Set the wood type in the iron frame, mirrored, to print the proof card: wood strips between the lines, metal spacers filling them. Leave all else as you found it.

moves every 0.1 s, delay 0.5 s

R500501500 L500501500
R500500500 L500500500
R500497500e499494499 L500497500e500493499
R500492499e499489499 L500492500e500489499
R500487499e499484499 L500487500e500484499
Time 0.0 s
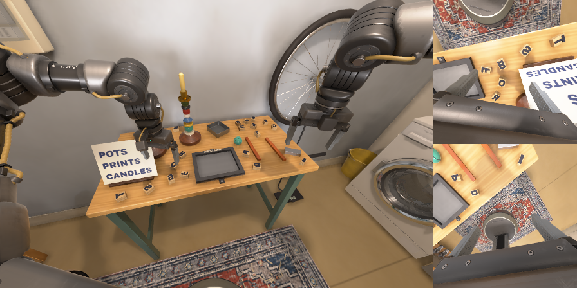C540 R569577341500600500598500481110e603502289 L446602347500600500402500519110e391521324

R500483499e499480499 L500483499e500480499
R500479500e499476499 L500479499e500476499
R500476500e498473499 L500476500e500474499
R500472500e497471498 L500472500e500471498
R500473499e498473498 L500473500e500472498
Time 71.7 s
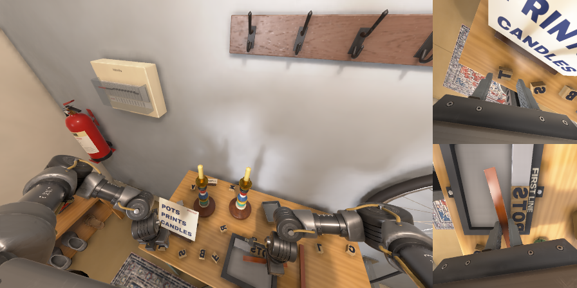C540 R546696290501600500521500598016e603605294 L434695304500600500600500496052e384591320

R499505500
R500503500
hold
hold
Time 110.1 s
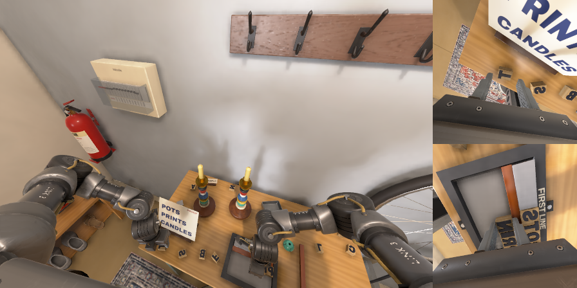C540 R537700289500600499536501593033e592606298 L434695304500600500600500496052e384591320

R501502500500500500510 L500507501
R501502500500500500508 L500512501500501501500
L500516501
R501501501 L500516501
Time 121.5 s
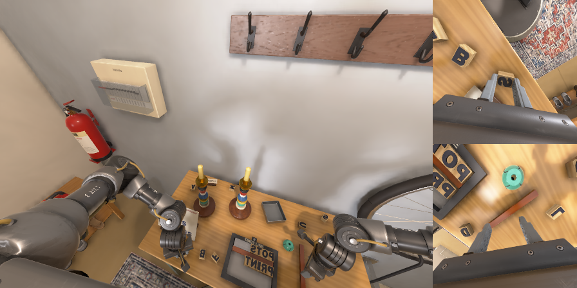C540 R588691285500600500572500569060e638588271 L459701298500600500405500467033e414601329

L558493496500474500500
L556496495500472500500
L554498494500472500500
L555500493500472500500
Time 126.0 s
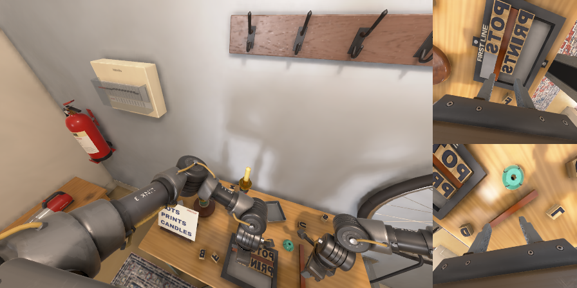C540 R588691285500600500572500569060e638588271 L521681297501600500478500402052e474590327

L458463535500477500500
L454467537500480500500
L452471539500482500500
L450474540499484501500
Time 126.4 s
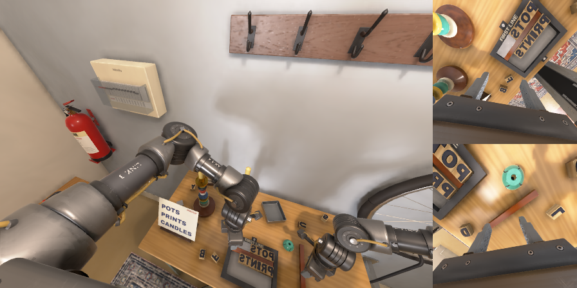C540 R588691285500600500572500569060e638588271 L509661307500600500511500401068e464567338

L449479541500484501500
L449484541500483500500
L450490541500480500500e443484490
L451495540500476501500e450490489
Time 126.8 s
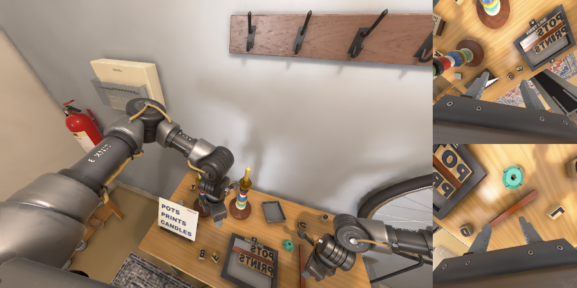C540 R588691285500600500572500569060e638588271 L491647321501600500539500408068e440554343

L456502536500471501500e460498489
L461509533500466500500e465505490
L468518527500461500500e475510493
L474524522500459501500
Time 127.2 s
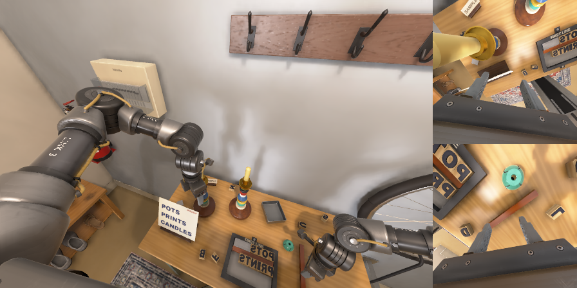C540 R588690285500600500572500569060e638588271 L471640338501600499560499420068e415548341

L480534517500459501500
L485541514500461501500
L489549510501464500500
L492555508501469500500
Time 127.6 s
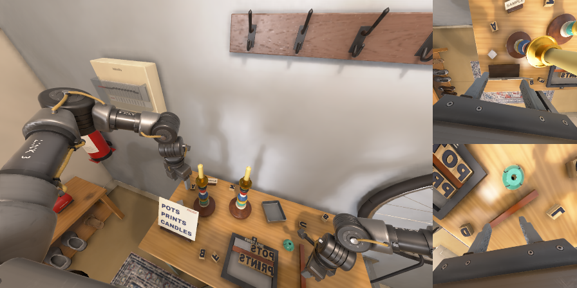C540 R588691285500600500572500569060e638588271 L455643351501600499589499454068e401550337

L494563505501475500500
L497565503500481500500
L499562501500487500500
L500554501501492500500
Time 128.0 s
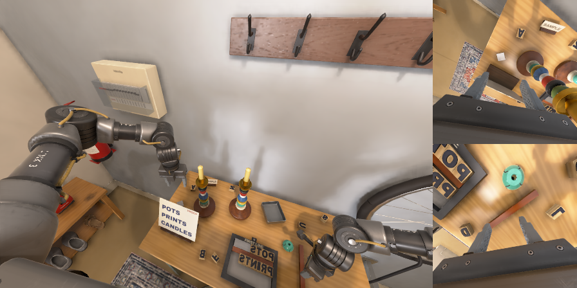C540 R588692285500600500572500569060e638589271 L448659356500600499600500506068e399562336

L500543500501496500500
L500531500
L501519500
L501511500
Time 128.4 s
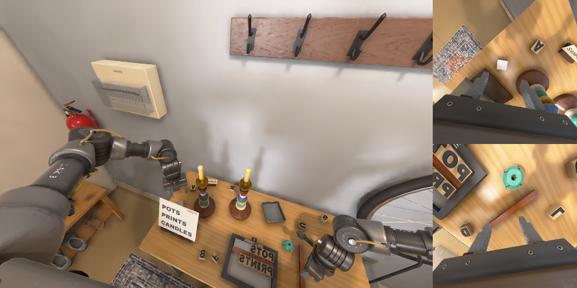C540 R588692285500600500572500569060e638589271 L447683358500600499594500535068e403580334

L501507500
L500506500
L500505500
hold
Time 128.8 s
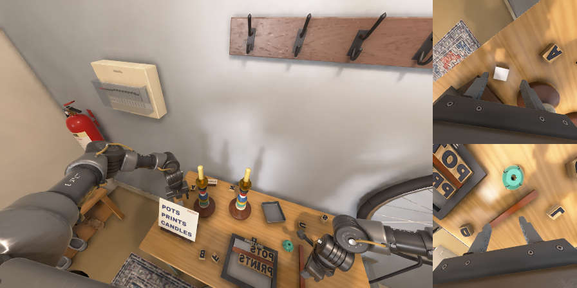C540 R588692285500600500572500569060e638589271 L446697358500600499592500539068e407589333

hold
hold
L498505499500500500492
L496509499501501500500
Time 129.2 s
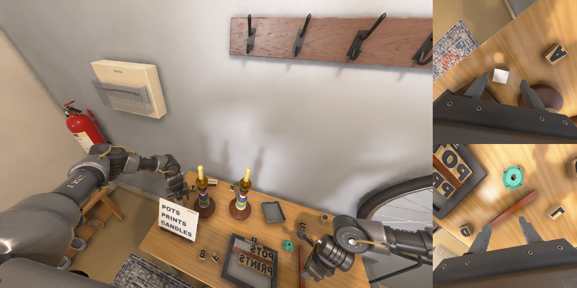C540 R588692285500600500572500569060e638589271 L446699358500600499592500539068e408590333

L495511499
L497511501
L499509500
L500506500
L500503500
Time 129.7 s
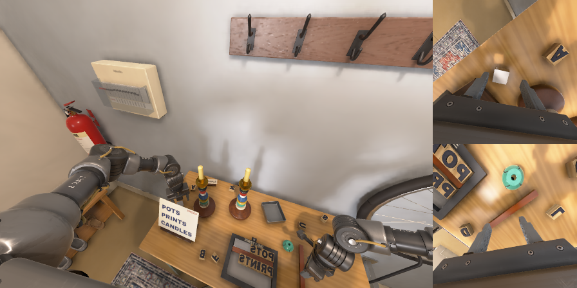C540 R588692285500600500572500569060e638589271 L446700358500600500592500538060e408591332

hold
hold
L500501500500500500460
L500501500500500500460
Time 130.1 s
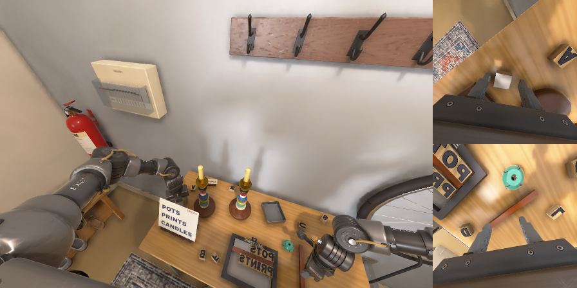C540 R588692285500600500572500569060e638589271 L445703358501600500593499538060e408593331

L500501500500500500460
L500501500500500500460
L500501500500500500466
hold
hold
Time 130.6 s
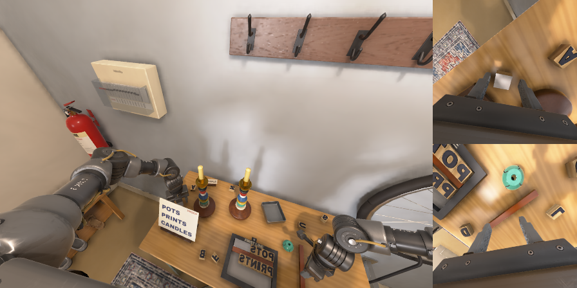C540 R588692285500600500572500569060e638589271 L445704358500600500593499538049e408593331

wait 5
L500491500
L500477500
L500456501
L500441500
L501429500
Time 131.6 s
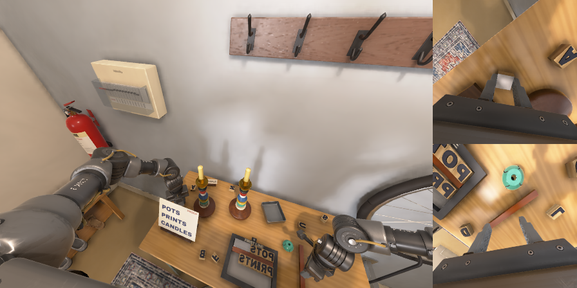C540 R588692285500600500572500569060e638589271 L445704358500600500593500538033e408593331

L502426498499499501500e484450506
L503425498499498501500e488449505
L504425497e492448504
L507426495499498500500e496439502
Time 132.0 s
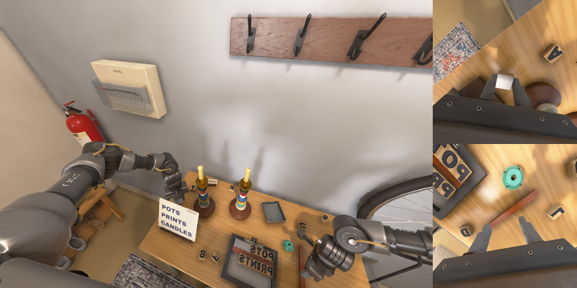C540 R588692285500600500572500569060e638589271 L445688358501600501593499538033e402584333

L509427493499497500500e503432501
L513429489499496500500e508429498
L519432484499495500500e514431495
L530443476499492501500e522443497
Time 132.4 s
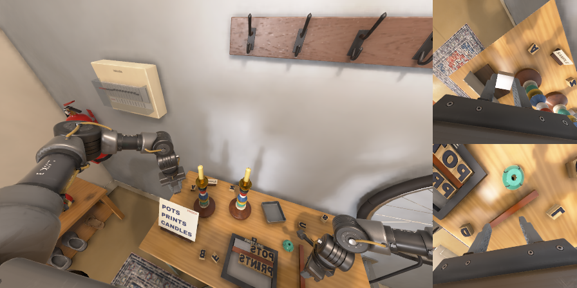C540 R588692285500600500572500569060e638589271 L446658357500600501592500539033e396564334

L541458468499489501500e531459501
L551481461499487500500e540479507
L555501458499487500500
L555518458499487500500
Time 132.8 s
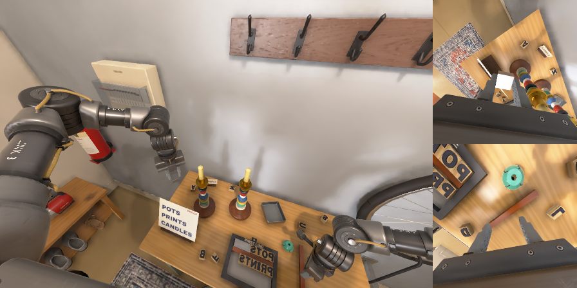C540 R588692285500600500572500569060e638589271 L451630353501600501590499544033e398539334

L554527460499488500500
L554533462500488499500
L553536463500489499500e566524505
L552539463500489499500
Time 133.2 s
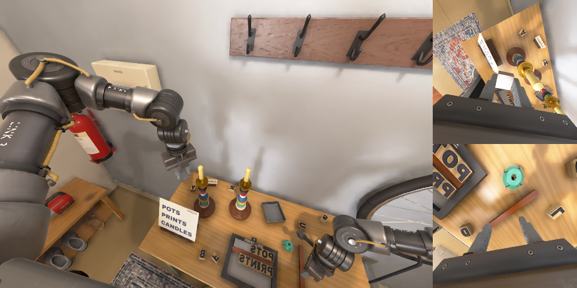C540 R588692285500600500572500569060e638589271 L470620340500600500582500558033e414529337

L551541465500490500500
L549546468500490500500
L545549471500491499500
L536550477500493499500
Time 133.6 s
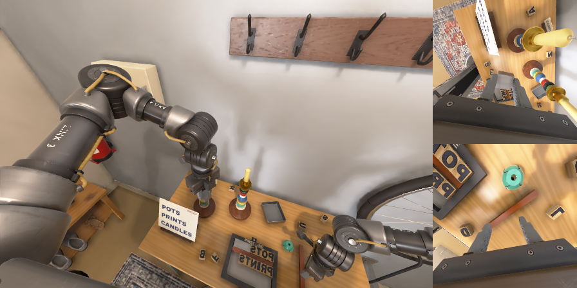C540 R588692285500600500572500569060e638589271 L491632324500600500571500570033e439539341

L526547484501495499500
L515540491501497499500
L507532495
L502521499500499500500
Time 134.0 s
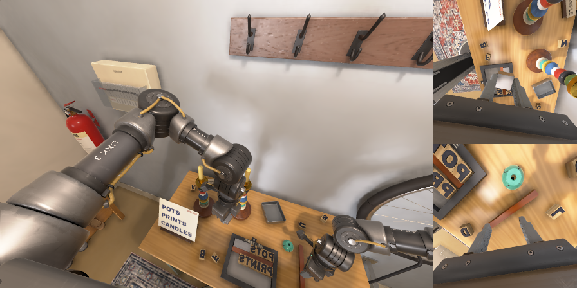C540 R588692285500600500572500569060e637589271 L510650311499600499561501579033e463555338

L501514500
L500508500
L500505500
hold
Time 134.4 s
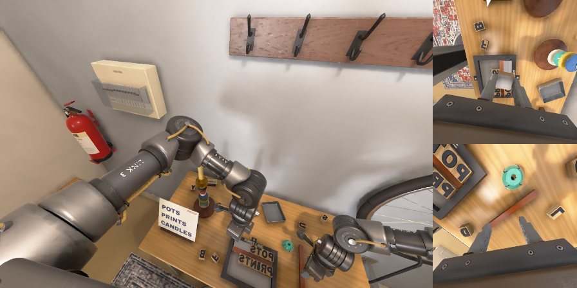C540 R588692285500600500572500569060e638589271 L518666307500600500557500582033e472569334

hold
hold
B496500500
L500501500 B484500502
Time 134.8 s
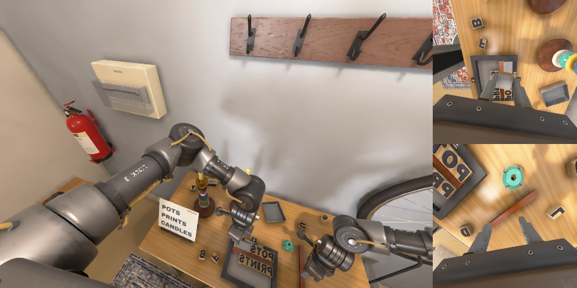C540 R588692285500600500572500569060e638589271 L519669306500600500556500583033e473572333

B472500503
B469500505
B476500504
hold
hold
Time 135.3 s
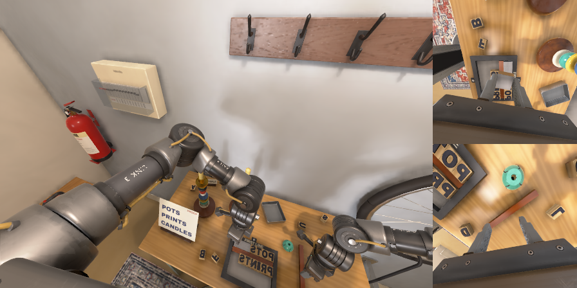C541 R588692284500600499572500569060e637589268 L519670306500600500556500583033e473572331

hold
hold
hold
hold
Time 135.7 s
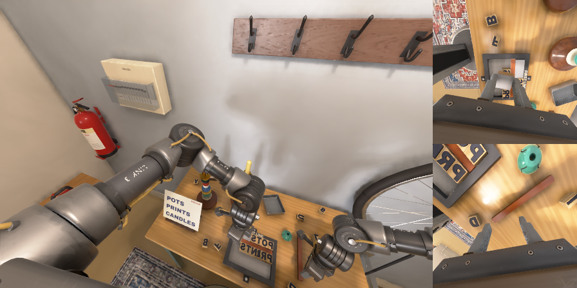C540 R589692287501600501572499569060e638589274 L519669308500600501556499583033e474572337

hold
hold
hold
hold
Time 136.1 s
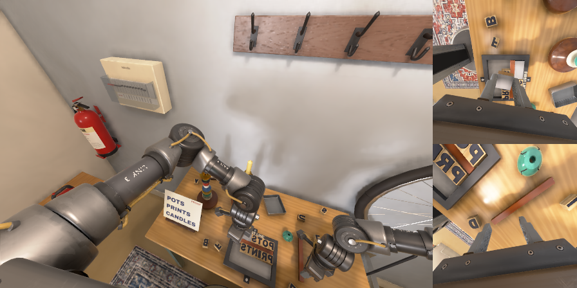C541 R588692284500600499572501569060e637589268 L518670305500600499556501583033e472572331

hold
L499507498501498500500
L500517499501496500500
L501532502500492500500
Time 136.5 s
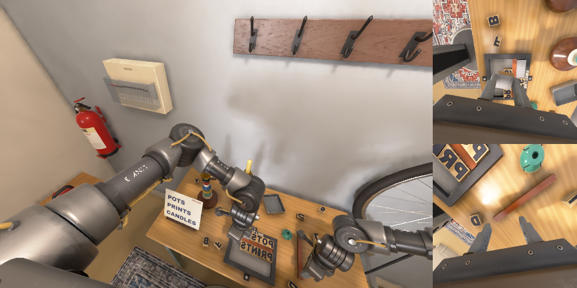C540 R588692285500600500572500569060e638589271 L519670307500600500556500583033e473572334

L501542504500488499500
L501543504500488499500
L500537502500490500500
L500529500500493500500
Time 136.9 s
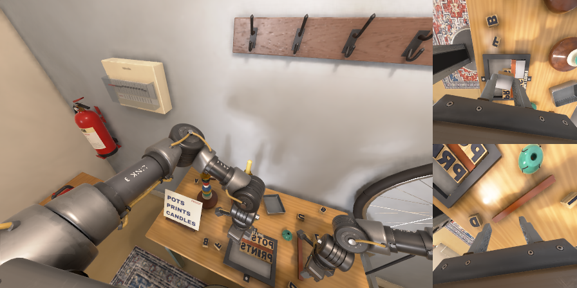C540 R588692285500600500572500569060e638589271 L519671307500600501555500584033e474574333

L500522500500495500500
L500515500
L500510501
Le502498500
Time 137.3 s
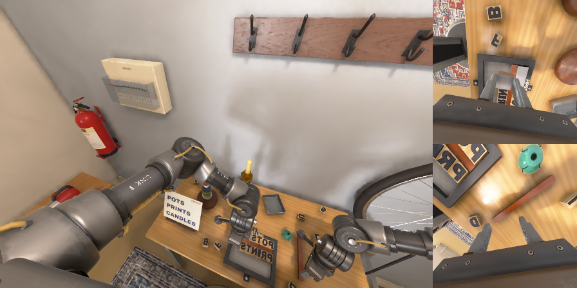C540 R588692285500600500572500569060e638589270 L519686307500600500542500591033e473587329

L500503500
hold
hold
hold
